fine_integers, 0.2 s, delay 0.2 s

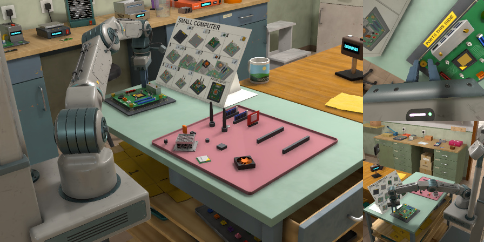R 530 521 40, 0 0 -100, -67 -74 0, 19. Base. Camera -265 -983 626, 49 77 -41, 83 -56 -6
52981,52141,4034,29340,-11220,24,1897,0,0,0

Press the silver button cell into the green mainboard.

53312,47409,9118,29686,-10285,41,2897,7,3,1
